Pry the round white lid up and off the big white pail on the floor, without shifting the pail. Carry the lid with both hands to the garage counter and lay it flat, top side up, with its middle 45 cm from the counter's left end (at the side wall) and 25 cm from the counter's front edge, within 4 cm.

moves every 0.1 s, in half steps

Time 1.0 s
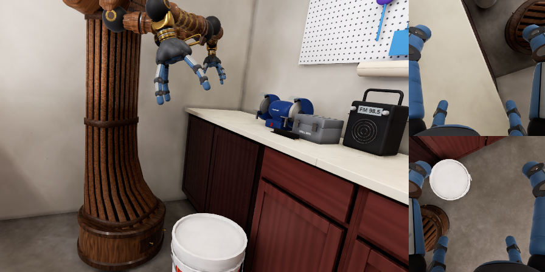C512 R484507464540592500436528429195t500390679i609500679m500609679r391500679e489435562 L514489701513597477430492429195t500610679i610500679m500390679r390500679e499418614

R498498501 L498500501
R505506495497498503500 L500500500e495496497
R516520486492496508500 L502502494e489482495
R526534478488494513500 L503502488498500499500e486474490
R535544470483492516500 L505502483498500501500e482470489
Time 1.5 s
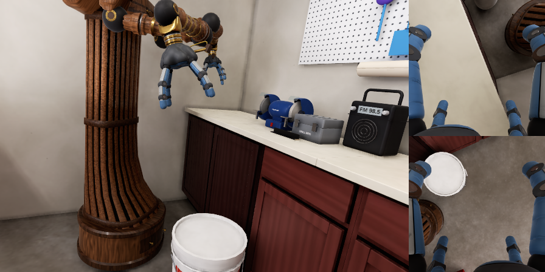C512 R488513460532595496437518425195t500390679i609500679m500609679r391500679e489440564 L514490699512596476430492429195t500610679i610500679m500390679r390500679e498414613

R543550464478490519500 L505504481498502501500e481480485
R549556461474488522500 L506504477496502501500
R553558462472486522500 L506504477
R557558463470486521500 L507504475496500501500
R559556466468486519500e484568523 L505504474496502501500
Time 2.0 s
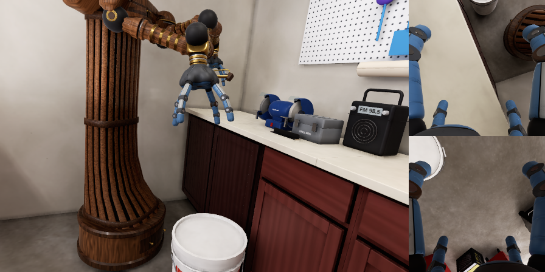C512 R502529448514596476446487417195t500390679i609500679m500609679r391500679e486458569 L517491691511596473430488430195t500610679i610500679m500390679r390500679e493411609

R558556470469484517500 L503504474496502501500
R557554471467484516500 L503506472496500501500
R556554475467482514500 L504506470496500501500
R557554480468480512500 L504506470496502501500
R555554481468482512500e472562505 L502508469494502500500
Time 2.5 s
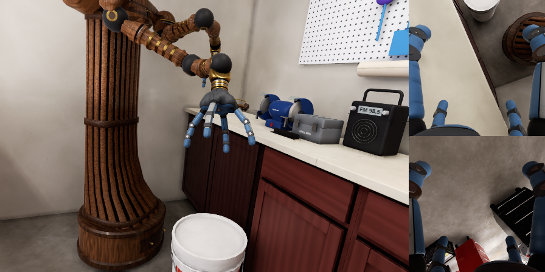C512 R518544439505588452464457417195t500390679i609500679m500609679r391500679e480476572 L518493682509595469429485431195t500610679i610500679m500390679r390500679e488411605

R552554485468480512500e471558501 L502508469494502500500
R551554488468478510500 L500508467496502501500
R546554491470478511500 L500510467496500501500
R541554492470476511500 L498510467496500501500
R538554496471476509500 L499510465495502503500
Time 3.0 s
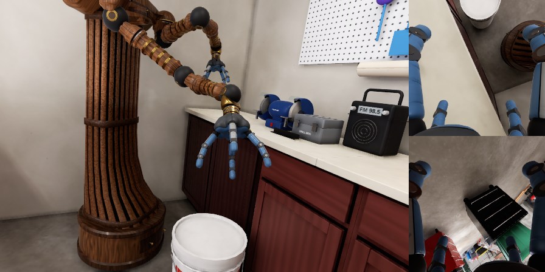C512 R530558435506574433485434426195t500390679i609500679m500609679r391500679e472491571 L519496674508594466429481432195t500610679i610500679m500390679r390500679e482412601

R535554499471474509500 L497512462493502502500e479494486
R531552502473472509500 L497512462494502500500
R526552503475472510500 L497512462496502501500
R522550504475472510500e463538476 L496514460496502501500
R515552504477472510500 L496518460494500500500
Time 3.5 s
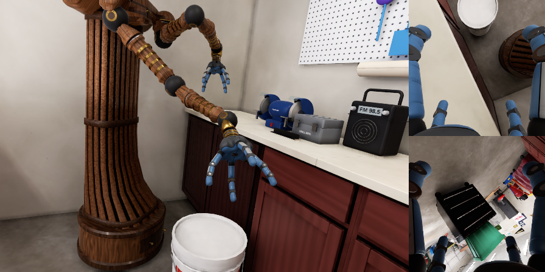C512 R540574434518555419511417446195t500390679i609500679m500609679r391500679e461504568 L518500661505592461428476435195t500610679i610500679m500390679r390500679e475411596

R513550507477470510500 L494520459494500500500
R508550508479468511500 L494520459496502501500
R506548510480468511500 L493520457496502501500
R502544509480470511500 L492522459494502500500
R499542510480468511500 L493526457494502500500
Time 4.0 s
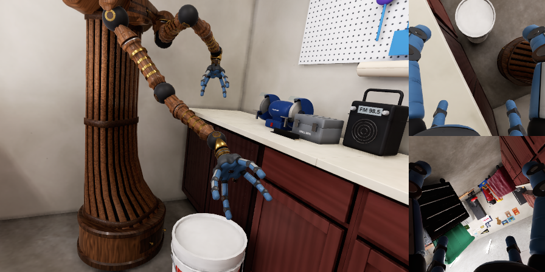C512 R543586436533544417531411466195t500390679i609500679m500609679r391500679e449515562 L517506649504590457427473437195t500610679i610500679m500390679r390500679e468413592

R497538512482468514500 L493526457496500501500
R495536513482468514500 L491528456496500501500e472504487
R495532513482468514500 L491532456496502501500e478504490
R492530514484468514500 L493534457496502501500
R493524513486468515500 L493536457496500501500
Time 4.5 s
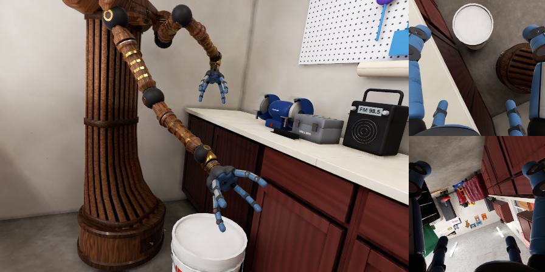C512 R543597438551537422550414492195t500390679i609500679m500609679r391500679e437522555 L515514636502588453427469439195t500610679i610500679m500390679r390500679e460415588

R494522515485468517500 L493538455496500501500
R494518515485470517500 L493540455496502501500
R492516516486470515500 L493542455496502501500
R494512517486468515500 L493544457496500499500
R492512516488470515500 L494542459496500499500e480532491
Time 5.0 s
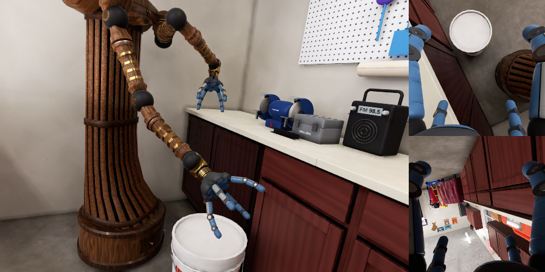C512 R542604442566536434562424520195t500390679i609500679m500609679r391500679e426526547 L513526622500587450427466440195t500610679i610500679m500390679r390500679e453421585

R494506515488474513500 L497540464e482536491
R496502515488476513500 L498538468496500499500
R496500515491476512500 L497538470
R495500517491478512500 L497538470498502499500
R492502514491478512500 L497540470498502501500
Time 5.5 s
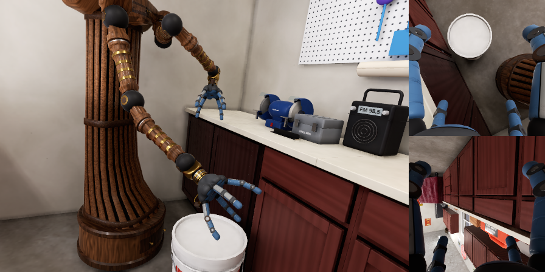C512 R542607447575540447564437543195t500390679i609500679m500609679r391500679e416527539 L513539611499585448427464442195t500610679i610500679m500390679r390500679e449428583

R493502519492476514500 L500544469
R491504518492474516500 L502546468498500499500
R490504524492472516500 L501552465
R484506523492470516500e480490464 L502560461498500499500e499532502
R484508529491468518500e470482447 L504564460496500499500e505534503
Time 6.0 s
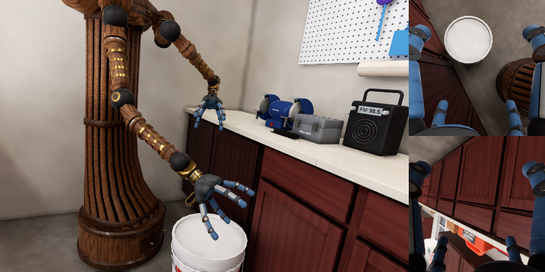C512 R540611452579548462560450562195t500390679i609500679m500609679r391500679e408526530 L513554600498584446427462443195t500610679i610500679m500390679r390500679e448436583

R482510537491464520500e466478440 L508566463e505540505
R470514538492464523500e466480450 L510568463498500499500e505542505
R471512540494466521500e474486466 L510570463e506544508
R472510542497466520500e480488474 L512570464e502554509
R469510546499466518500e483490477 L513572466499500498500e495564511
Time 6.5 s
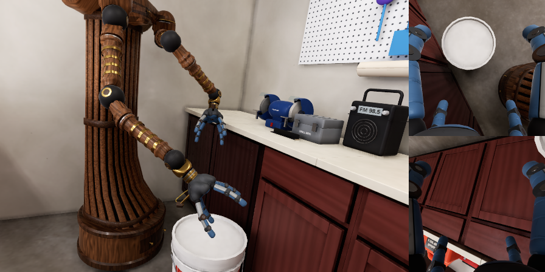C512 R532617463577562484546465582195t500390679i609500679m500609679r391500679e399523520 L517574589497584445427461444195t500610679i610500679m500390679r390500679e449448585

R467510547499466518500 L515572467e484582514
R463510548501466519500 L515572467498500499500e483582516
R462510552504466518500 L515572467
R460510558504466518500 L518574470499500498500
R458506559506466516500 L520572472e497574528
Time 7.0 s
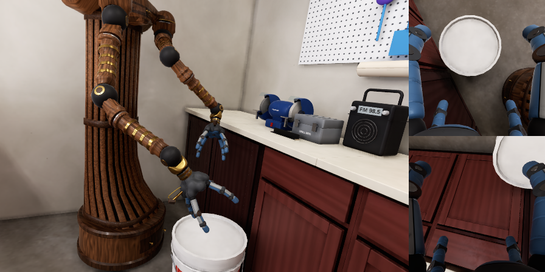C512 R522622478567574507524470592195t500390679i609500679m500609679r391500679e392523517 L521595579497583444426460445195t500610679i610500679m500390679r390500679e448467590

R455502561509466515500 L520572472e498576532
R455500561509466515500 L517570473
R456498559509466513500 L521564476
R459496555512468511500 L520560480
R464492551512472509500 L517552484
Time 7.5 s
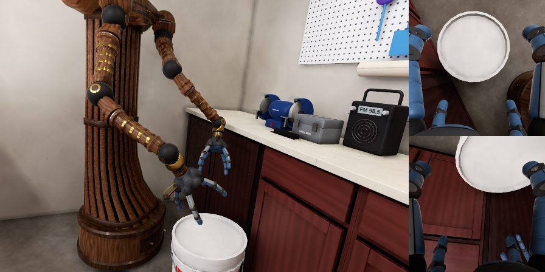C512 R509623495552579531500463593195t500390679i609500679m500609679r391500679e388521515 L526613572497583445426460445195t500610679i610500679m500390679r390500679e452483599

R468490543509476506500 L514542485499500498500
R472488536507480504500 L513534489e509542529
R478488529507484504500 L510528492e501542527
R483490525507486504500 L505522495
R490492514 L505512497
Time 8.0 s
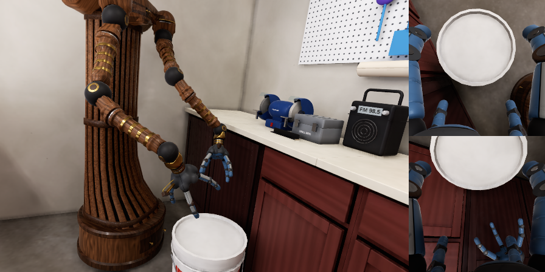C512 R503622504543579543487458590195t500390679i609500679m500609679r391500679e386521513 L529622568497583444426461445195t500610679i610500679m500390679r390500679e455492605

R497494505502496501500 L504506501
hold
hold
hold
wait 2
R499496504 L499496504
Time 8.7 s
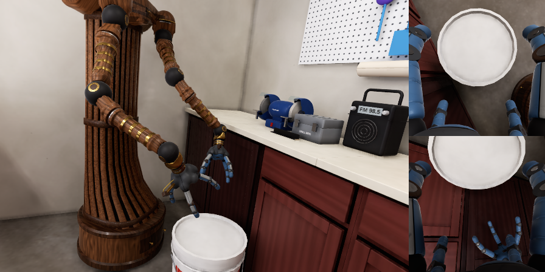C512 R502622504542579545486457589195t500390679i609500679m500609679r391500679e387520513 L530623568498583444426461445195t500610679i610500679m500390679r390500679e455493606

hold
R497496503
hold
hold
hold
R499504502e509504498 L498506501e503508503
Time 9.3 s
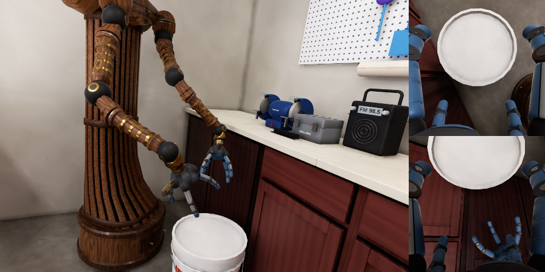C512 R502621505542579545486457589195t500390679i609500679m500609679r391500679e387520513 L530622568498583444426461445195t500610679i610500679m500390679r390500679e455493606

R499516502e509518498 L498518501e503522503
R499530504e507532498 L499530504e503534503
R499540504e509538498 L499538502e505542503
R499548502e514540502 L499548502e508548508
R498546501e514540502 L499548502e508548510
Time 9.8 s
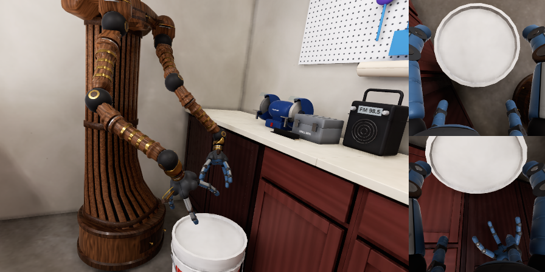C512 R502631505542579545486457589195t500390679i609500679m500609679r391500679e388529513 L530632568498583444426461445195t500610679i610500679m500390679r390500679e456502606

R497540503e508538500 L499542502e505544505
R498536501e507538498 L498538501e503542503
R499538502e509538498 L497538503e503542503
R499538502e509538498 L499538504e503542503
R499538502e508540500 L499538502e503542503
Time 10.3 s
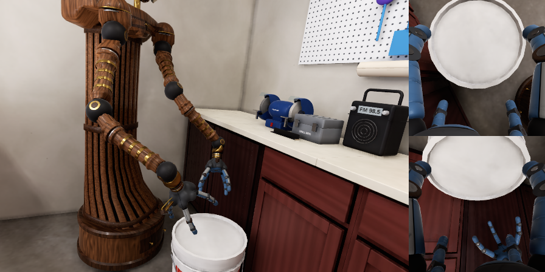C512 R502642505542579545486457589195t500390679i609500679m500609679r391500679e388540513 L530643568498583444426461445195t500610679i610500679m500390679r390500679e456513607

R498536501e506540500 L499538502e503542503
R497536503e505538497 L498536501e503542503
R499536502e507538498 L498536501e503542503
R499536502e507538498 L499536502e504542501
R499538502e506540500 L499538502e503542503
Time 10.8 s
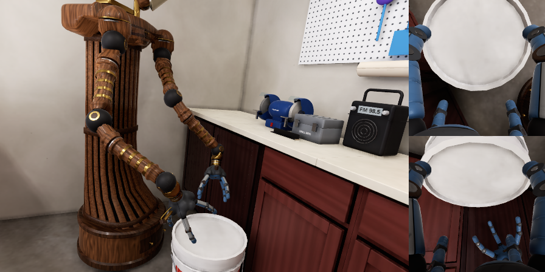C512 R502653505542579545486457589195t500390679i609500679m500609679r391500679e388551513 L529654568498583444426461445195t500610679i610500679m500390679r390500679e456525607

R498536501e504540499 L499536502e504540501
R497528503e501538498 L499528502e501536496
R499514502e501528496 L499516502e501524496
hold
R498498501
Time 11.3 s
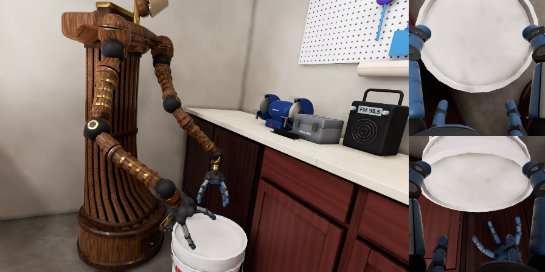C512 R502660505542579545486457589195t500390679i609500679m500609679r391500679e386560513 L530662568498583444426461445195t500610679i610500679m500390679r390500679e455532605

hold
R499500502
hold
R499502502 L498502499
R498510501 L498512499
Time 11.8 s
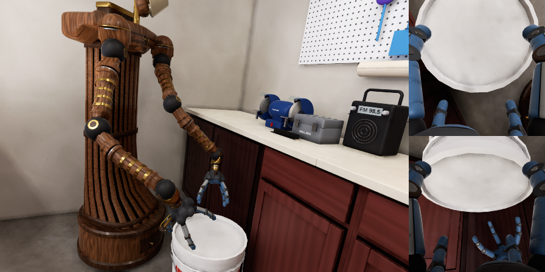C512 R502661505542579545486457589195t500390679i609500679m500609679r391500679e387560513 L530662568498583444426461445195t500610679i610500679m500390679r390500679e455532606

R498520499 L500522500
R500530500 L500532500
R501536502 L500538500
R500540500 L499540502
R498540499 L500538500
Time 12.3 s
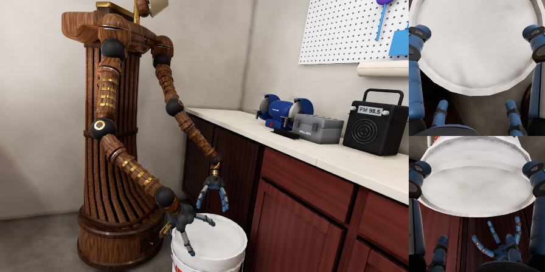C512 R503670504542578545486456589195t500390679i609500679m500609679r391500679e394560514 L530671568497583444426461445195t500610679i610500679m500390679r390500679e459538612

R500536500 L498534499
R501530502 L497530497
R505522505 L500524494
R506516510 L501516490
R509506513 L499508487
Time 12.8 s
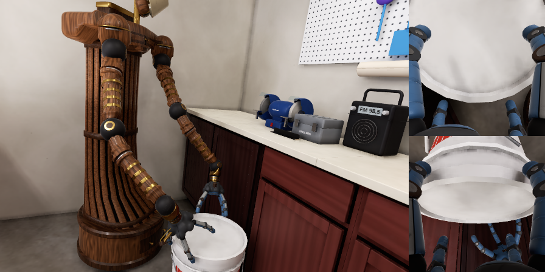C512 R504678505542578545486457589195t500390679i609500679m500609679r391500679e403559517 L530679566497583444426461445195t500610679i610500679m500390679r390500679e463543620

R511500515 L498500485
R509498515 L493498486
R506496518 L491498485
R505496520 L491498485
R505494520 L493496486
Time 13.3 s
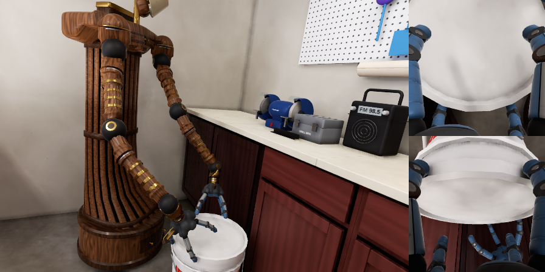C512 R506679508542579544486457589195t500387678i612498678m500609679r391500679e403560518 L529680562498583445426461445195t500610679i610500679m500387677r388498678e463544620

R504488516498500501500i498502501 L494494490496500501500
R503482513t500506502i497503501 L497490495493500502500m501507503r504503502
R501474513498500499500t500508503i496503502 L497482497493500502500m501509504
R499470510t500509503i495503502 L497472497m502511504r506504502e504484486
R498470508505500497500t500509504i495503502 L496462493498500499500m502512505r507504503e493474471
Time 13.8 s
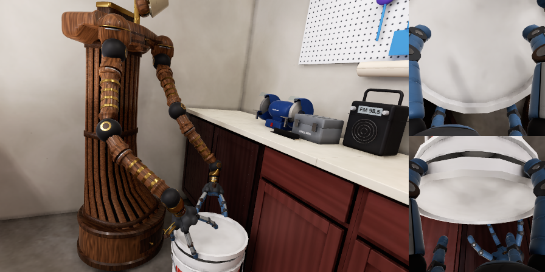C512 R507674510541581542487460591195t500386677i612499678m500609679r391500679e397561516 L529677562497582443426460446195t500610679i610500679m499383676r387499678e462542618

R498466506507500498500t500510504 L496454491502500501500m502514505
R498454508507500498500t500510504i494503502 L494444490502500501500m501514505r508504503
R499442510t500511504 L494438492m501515506r509504503
R499440510 L492438492m501516506
R499446512t500512504i493503503 L494444492m501517506r509503503
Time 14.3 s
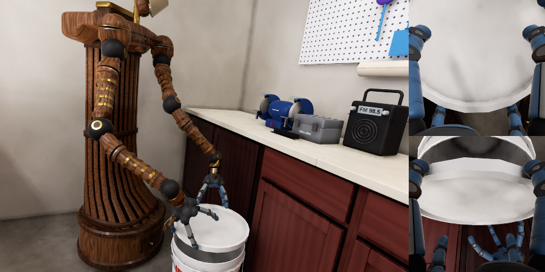C512 R506662509542580543487459590195t500387678i612500678m500609679r391500679e389560514 L528663562498584445426462444195t500610679i610500679m500386677r388500678e454532606

R499454512 L496454493r509503503
R501464513t500512504i492503503 L496464491m501518505r510502503e498478483
Rt500513503 L494478490e504486491
R503494513i492502502 Lm500519505
R502496515 Lm499519506r510501503
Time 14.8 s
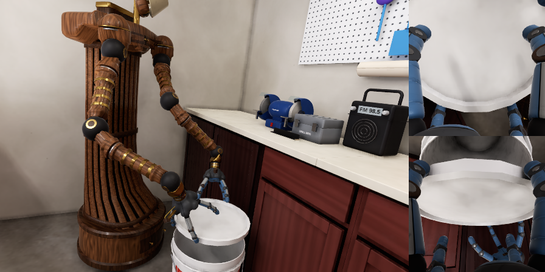C512 R506655509542580543487459590195t500389678i611501678m500609679r391500679e385559512 L528656562498584446426462444195t500610679i610500679m502387677r389501678e451527601

Rt500513504i491501503 Lr511501504
R500496515 L494494490m499520507
R503486513e511492507 L494484490m498521507e507492504
R503470513t500514505i491500504e511476507 L494468490m498522507r512501504e507474506
R502456515i490500504e509462504 L495454488r512500504e505462503
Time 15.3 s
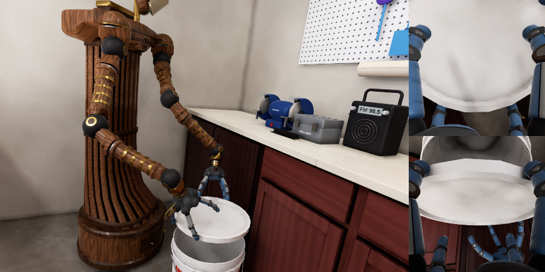C512 R506650509542580543487458590195t500389678i611501678m500609679r391500679e385556512 L528652562498584446426462444195t500610679i610500679m501387678r389501678e451524601

R500446515e506460502 L494444490m498523507e504456499
R500448515t500515505e506460502 L494446490r513500504e504458499
R503456513i490500503e510462503 L495454488m498524507r513500505e507462504
R505460514e511462505 L495458488e507464504
R502460515t500515504i489499503e511462505 L495458488m498524507r514499505e507462504
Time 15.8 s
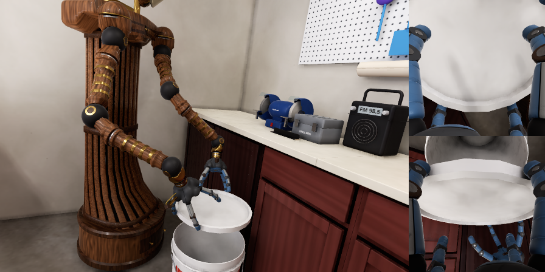C512 R506638509542580543487459590195t500389679i611501678m500609679r391500679e384545512 L528639562498584446426463444195t500610679i610500679m500388678r389501678e451513601

R502464515t500516504e513462505 L494462490m498525507e511464507
R502476515e517468506 L494474490e512474511
Ri489499504 Lm498526507r514498504
Lr515498504
hold
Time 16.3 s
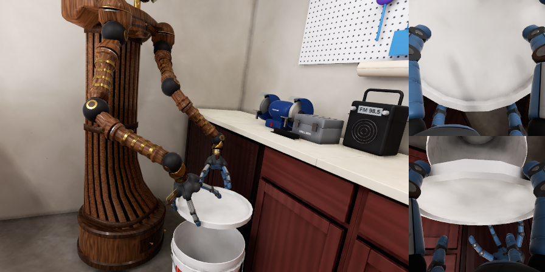C512 R506634509542580543487459590195t500389678i610501679m500609679r391500679e385538512 L528636562498584446426462444195t500610679i610500679m500388678r390500679e452507602

Rt500516505i489499504 Lm498526507
Lm497527507
Ri489498504
R501486513t500517505 L493484486m497527507
R500466506 L493464480m497527507
R502444499 L493440471m498528507r513499505
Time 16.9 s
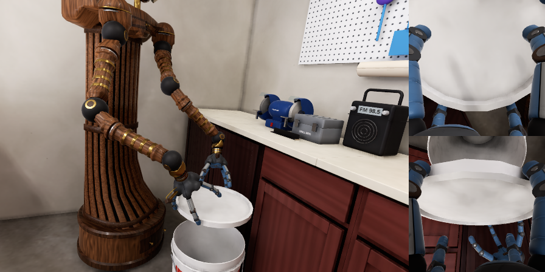C512 R506631508542580543487459590195t500389679i610500679m500609679r391500679e383538511 L528633562498584446426463444195t500610679i610500679m500389678r391500679e450505600

R502424494 L495420466
R503408490 L493406463m498528507e484442465
R503396490t500518505 L493394463e485434463
R503390490 L493388463e482432464
R504388493 L494388467r514499504e481432468
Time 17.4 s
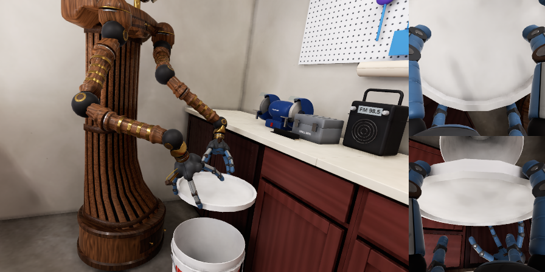C512 R505607501542580542488459590195t500390679i610499679m500609679r391500679e377531503 L528608555499584446426463444195t500610679i610500679m500390679r390500679e443489590

R505388495507496498500 L494386469e482434473
R504388499i488500503 L494386474e488432476
R505386505 L495386478e489428479
R506386510 L494386484
R506386516 L495384488495500503500m499528507
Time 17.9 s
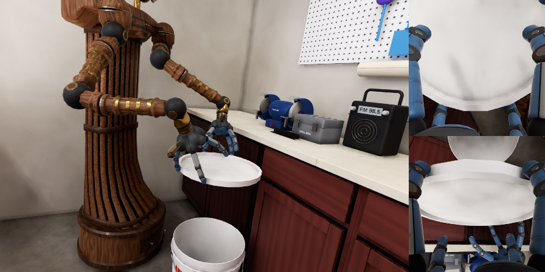C512 R506576498542580542487459590195t500390679i610499679m500609679r391500679e375521493 L528578552499584446426463443195t500610679i610500679m499390679r391500679e437470583

R506386524i489501504 L495384497
R506386531507496498500 L495386505e492430490
R506390541507494498500t500518505 L494388515e498432493
R505394551 L493392525493500502500e493438496
R507396562e520476487 L492398537e497440497
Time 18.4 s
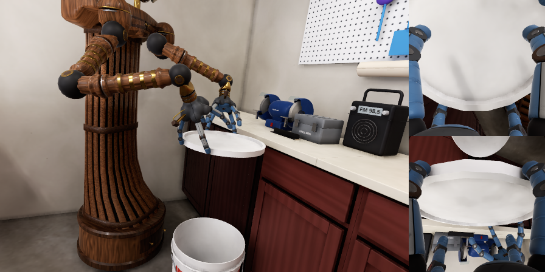C512 R507547503541580543486459590195t500390679i610500679m500609679r391500679e376510485 L529548557500584446427463442195t500610679i610500679m500390679r390500679e432452580

R506404574t500519505e524488488 L492404547e504444501
R505412584507494498500 L491412558495500503500e508454502
R503416590 L491416566e510454503
R503426600507494498500i489502504 L489426576495500503500r513499503e515460504
R501434606507494498500 L488434579495498503500e525462508
